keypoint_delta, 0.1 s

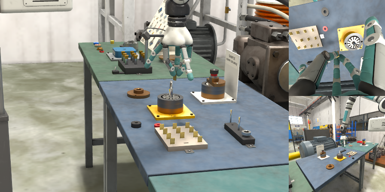R 107 372 1522, 0 100 -1, 76 0 65, 3, tips 0 -7 147, 102 -33 138, 6 9 147, -7 8 148, -103 -34 138. Base. Camera 542, 1 29 96, 100 -2 0

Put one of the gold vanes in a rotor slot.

R495490549501500508498500495t500504498i500500500m496497497r503497497l496499497
